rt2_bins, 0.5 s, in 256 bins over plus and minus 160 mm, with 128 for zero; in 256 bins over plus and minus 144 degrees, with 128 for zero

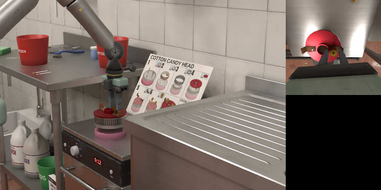R 533 -193 127, 0 0 -100, 10 -99 0, 33. Base. Camera -477 -1713 661, 58 77 -26, 80 -60 -1

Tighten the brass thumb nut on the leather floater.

0 128 128 128 128 128 185 179 128 128 128
